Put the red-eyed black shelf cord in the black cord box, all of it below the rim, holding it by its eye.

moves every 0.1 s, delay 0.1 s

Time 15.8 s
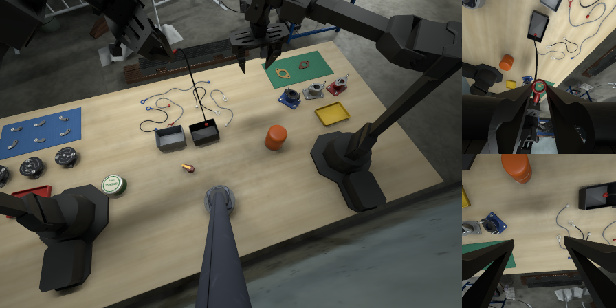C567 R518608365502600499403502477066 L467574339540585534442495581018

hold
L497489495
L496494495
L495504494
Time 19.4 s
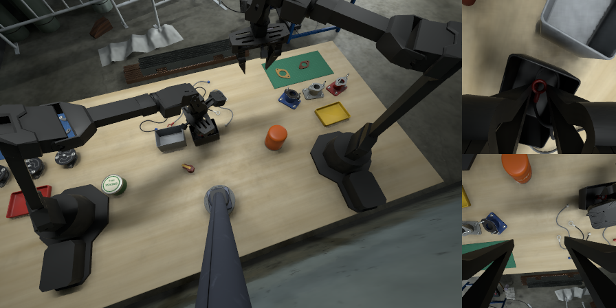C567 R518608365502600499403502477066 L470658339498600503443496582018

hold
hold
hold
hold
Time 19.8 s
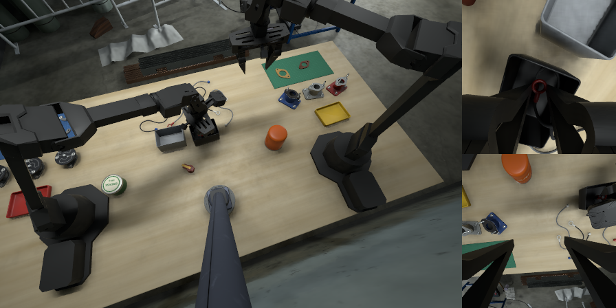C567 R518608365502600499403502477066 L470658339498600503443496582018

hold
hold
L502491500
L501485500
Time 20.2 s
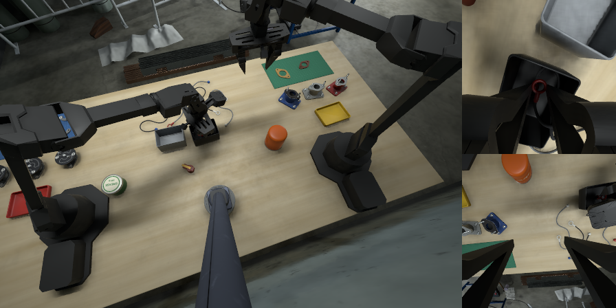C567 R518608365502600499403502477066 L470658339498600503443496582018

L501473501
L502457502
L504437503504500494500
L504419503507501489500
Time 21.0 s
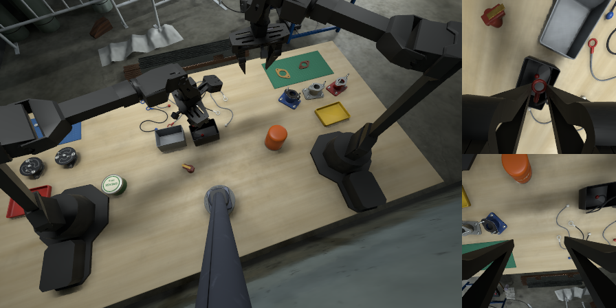C567 R518608365502600499403502477066 L469640338501600505443496582018

L497403501511500485500
L495404501511500485500
L494404500511500485500
L493405500510500485500
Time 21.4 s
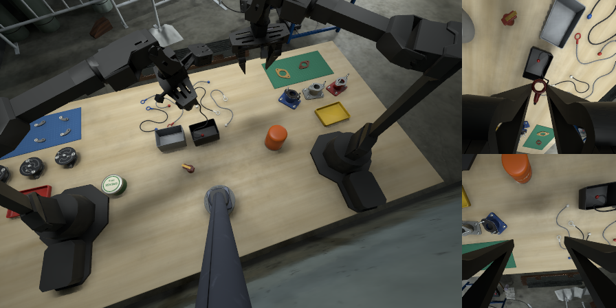C567 R518608365502600499403502477066 L468613337515598515443496582018

L493407499510501486500
L492411498510501486500
L492419498509500488500
L492429498508500489500
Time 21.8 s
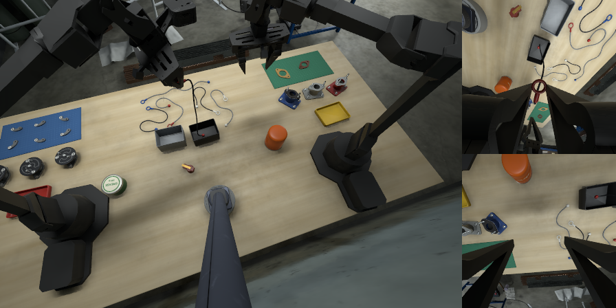C567 R518608365502600499403502477066 L468590337525594522443496582018

L492443499507500491500
L494459500505500493500
L495473501
hold
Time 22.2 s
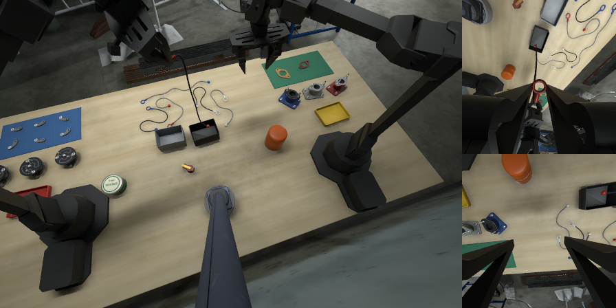C567 R518608365502600499403502477066 L466574336533590527443496582018

hold
hold
hold
hold
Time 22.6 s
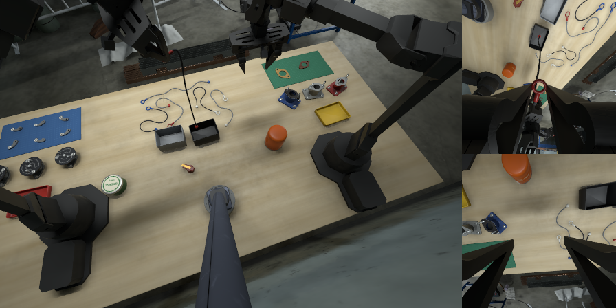C567 R518608365502600499403502477066 L466572336534590528443496582018

L498494501
L498499501
L498510501
L497519500502499499500
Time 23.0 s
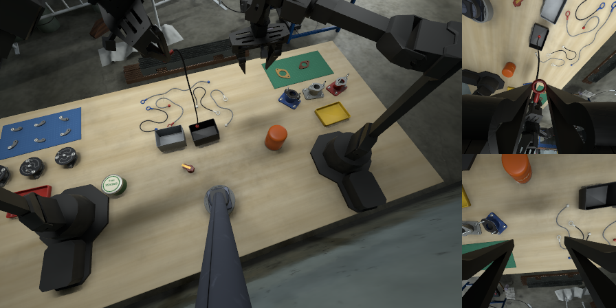C567 R518608365502600499403502477066 L466573336534590528443496582018

L495528499500499501500
L495539498498499504500
L497548498496499507500
L498553498494499508500
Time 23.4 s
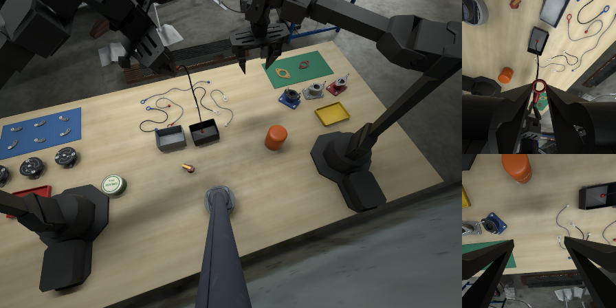C567 R518608365502600499403502477066 L467583337531591527443496582018

L500556498493499510500
L502562499492500511500
L503565500491500512500
L504564500491500512500
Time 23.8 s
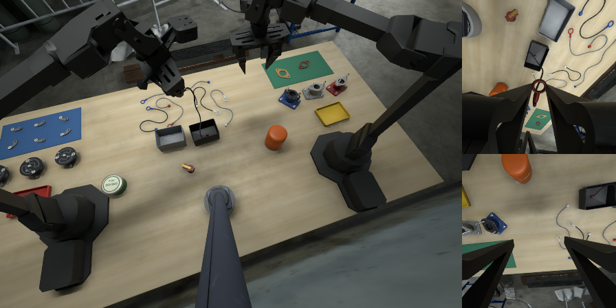C567 R518608365502600499403502477066 L466604337519596519442496582018

L503564501491500512500
L503563501492500512500
L506562502493500510500
L510561502495499508500
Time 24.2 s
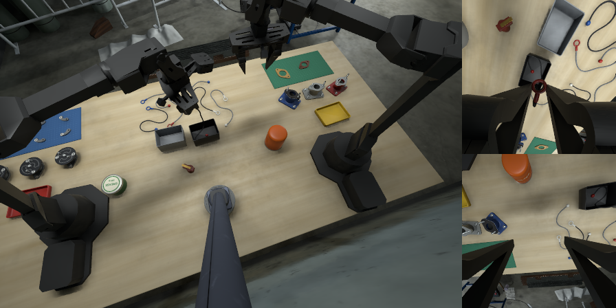C567 R518608365502600499403502477066 L466625338505599508443496582018

L512558503
L512554502499500502500
L509546501
L506538500
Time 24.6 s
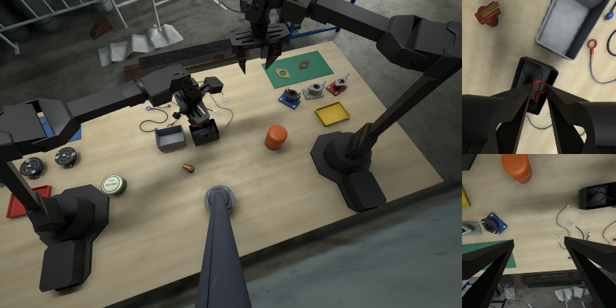C567 R518608365502600499403502477066 L469645339498600503442496582018

L504527499
L504518499
L504509499
hold
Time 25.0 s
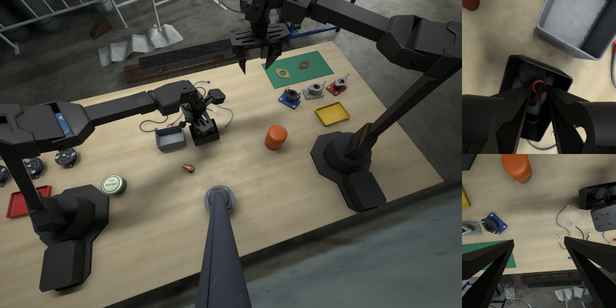C567 R518608365502600499403502477066 L470657339497600503442496582018

L503498498
hold
hold
hold
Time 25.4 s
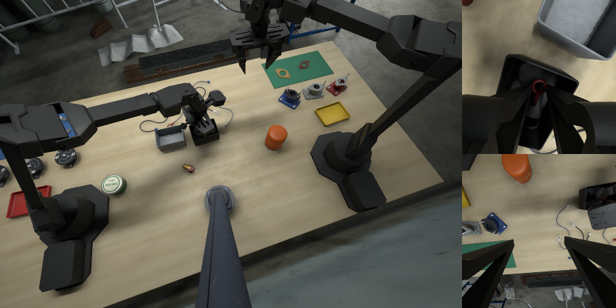C567 R518608365502600499403502477066 L470658339497600503443496582018

hold
hold
hold
hold
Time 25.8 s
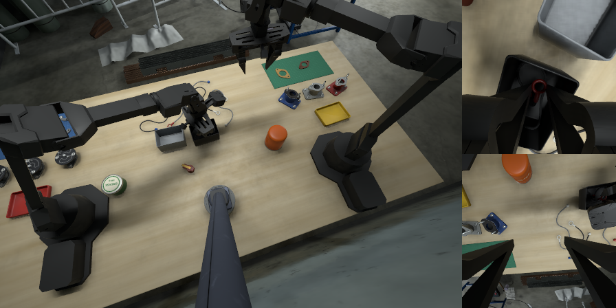C567 R518608365502600499403502477066 L470659339497600503443496582018

hold
hold
hold
hold
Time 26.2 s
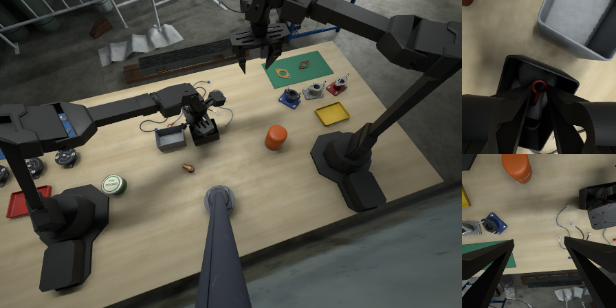C567 R518608365502600499403502477066 L470659339497600503443496582018

L503495499501500499510
L503495499501500499507
hold
hold
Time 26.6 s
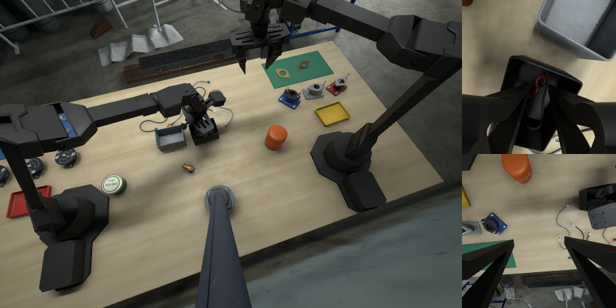C567 R518608365502600499403502477066 L470659339497600503442496582026

L503492500
L503487500
L503478499501501498500
L503464500
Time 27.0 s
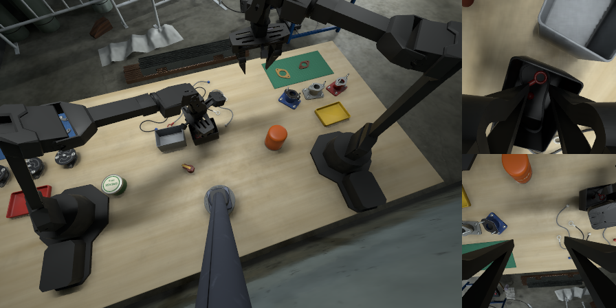C567 R518608365502600499403502477066 L469659339497600502442496582025

L503447501
L500427503
L492417504504500494500
L479417504
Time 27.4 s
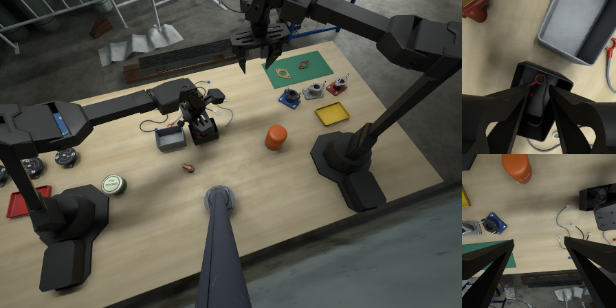C567 R518608365502600499403502477066 L468652338494600501443496582025

L468425506
L460438508
L458454506
L465467504
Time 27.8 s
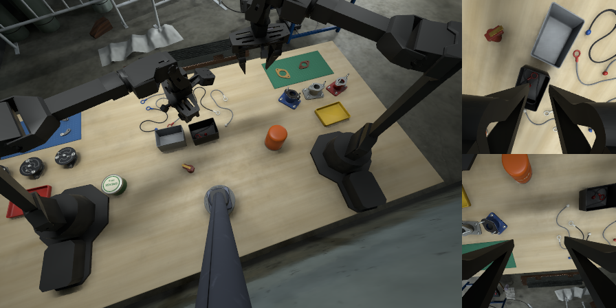C567 R518608365502600499403502477066 L461632338497600502443497582025

L476476502
hold
L494485500
hold
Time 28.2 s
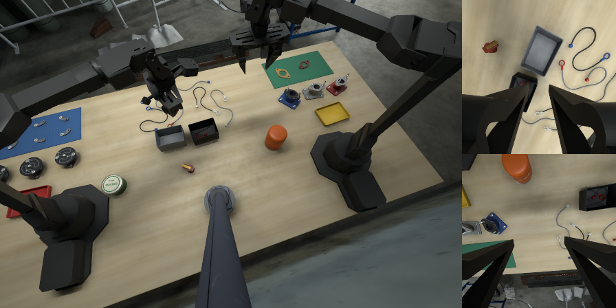C567 R518608365502600499403502477066 L452627340497600502443497582025

hold
hold
hold
hold
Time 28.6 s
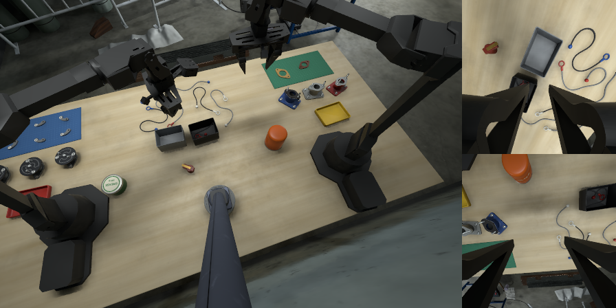C567 R518608365502600499403502477066 L452627339497600502443497582025

hold
hold
hold
hold
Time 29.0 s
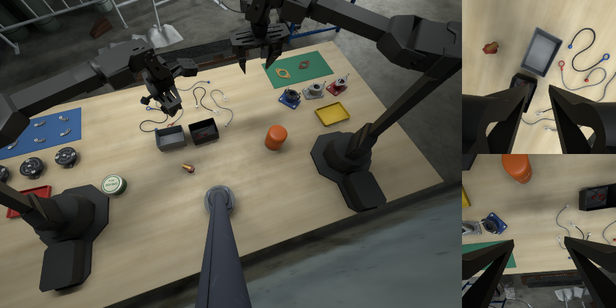C567 R518608365502600499403502477066 L452627339497600502443497582025

done
